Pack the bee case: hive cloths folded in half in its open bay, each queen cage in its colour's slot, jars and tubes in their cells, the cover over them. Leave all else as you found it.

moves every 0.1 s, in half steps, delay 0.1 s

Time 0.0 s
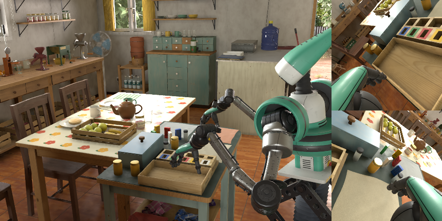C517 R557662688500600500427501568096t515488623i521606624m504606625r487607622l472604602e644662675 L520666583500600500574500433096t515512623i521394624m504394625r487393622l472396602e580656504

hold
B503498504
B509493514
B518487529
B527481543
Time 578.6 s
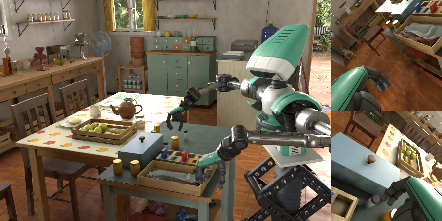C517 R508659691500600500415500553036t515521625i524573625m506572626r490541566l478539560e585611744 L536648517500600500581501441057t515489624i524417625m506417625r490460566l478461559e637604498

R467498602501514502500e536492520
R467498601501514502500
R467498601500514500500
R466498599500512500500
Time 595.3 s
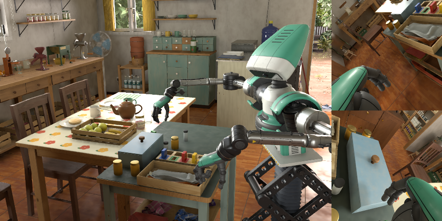C517 R488661728500600499416500446037t515521624i524573625m507573625r490540566l479540560e588611745 L536649517500600500581500441057t515489624i524417625m506417625r490460566l478461559e637603498

R458520542501478502500
R469526533501486502500
R477532522
R484538517
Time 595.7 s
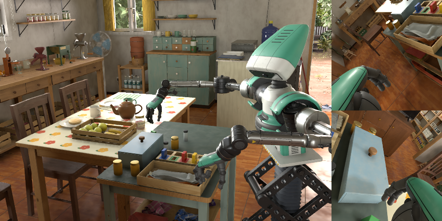C517 R480666736500600499424500435037t515521624i524573625m507573625r490540566l479540560e577614737 L536649517500600500581500441057t515489624i524417625m506417625r490460566l478461559e637603498

R489526510
hold
hold
hold
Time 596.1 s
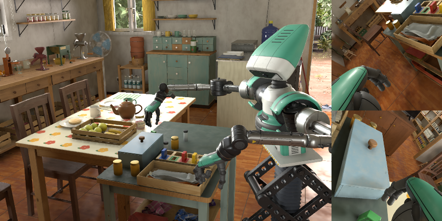C517 R478670738500600500424500435037t515521624i524573625m507573625r490540566l479540560e575616735 L536649517500600500581500441057t515489624i524417625m506417625r490460566l478461559e637603498

hold
hold
R502514504
R501530506500502500500i500499500m500499500
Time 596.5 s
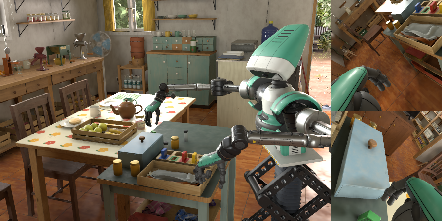C517 R478671738500600500424500435037t515521624i524573625m507573625r490540566l479540560e575616735 L536649517500600500581500441057t515489624i524417625m506417625r490460566l478461559e637603498

R501542506
R501546502t500502500i500498500m500498500
R501544502t501505499r500500499
R500538500t500501500r500501500
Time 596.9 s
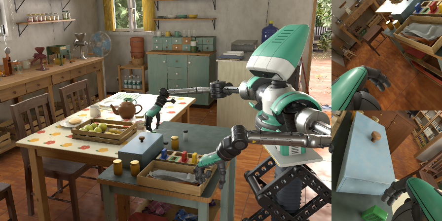C517 R478680739500600500423500436034t515523624i524571625m507572625r490540566l479540560e574620734 L536649517500600500581500441057t515489624i524417625m506417625r490460566l478461559e637603498

R500522500r500501500
R500508500r500500501
hold
hold
Rt500503500i500497500m500497500
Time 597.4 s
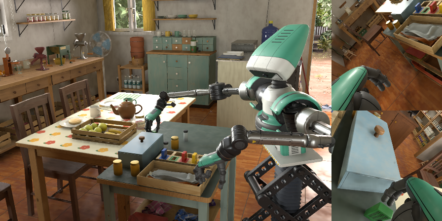C517 R478683739500600500423500436033t515523624i524571625m507571625r490540567l479540560e573621733 L536649517500600500581500441057t515489624i524417625m506417625r490460566l478461559e637603498

Rt500505500i500495500m500495500
Rt500505500m500495500
Rt500505500i500495500m500495500
Rt500505500i500495500m500495500
Ri500495500m500495500
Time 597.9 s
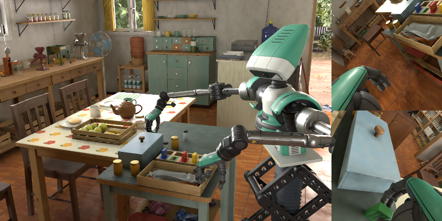C517 R478683739500600500423500436022t515528624i524565625m506565625r490540567l479540560e573621733 L536649517500600500581500441057t515489624i524417625m506417625r490460566l478461559e637603498

Rt500504500i500495500m500495500
Rt500504500i500495500m500495500
Rt500502500i500495500m500495500
Rt500503499i499499499m500499499r500500499
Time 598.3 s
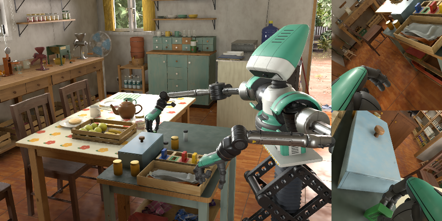C517 R478683739500600500423500436013t515531625i524560626m507560626r490540567l479540560e573621733 L536649517500600500581500441057t515489624i524417625m506417625r490460566l478461559e637603498

Rt501509497i499498498m500497498r500500498l500500499
Rt501514495i499496498m499496497r500500497l500500497
Ri499494498m499494497r500500497
Rr500500497
